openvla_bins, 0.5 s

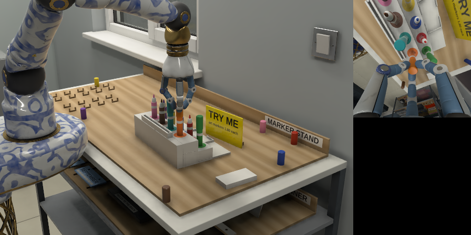R 6 -34 1270, 2 92 38, 90 14 -40, 13, tips 0 -13 146, 14 8 146, -13 7 146. Base. Camera 612, -2 -93 -37

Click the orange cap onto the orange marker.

128 127 128 128 128 128 0 128 124 130 132 131 131 124 130 131 128 128 128
